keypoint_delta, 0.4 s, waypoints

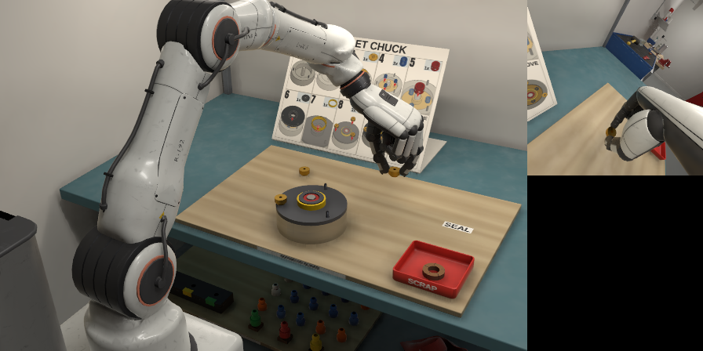R 241 673 1216, 0 100 0, 93 0 -38, 8, tips 22 46 176, 23 87 178, 9 64 90, -14 60 80, -31 59 72. Base. Camera 776, -3 49 87, 100 6 0

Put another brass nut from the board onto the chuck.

R399484487504500489492500512t501508498i501494498m500500500r500500500l501500501 B500500500
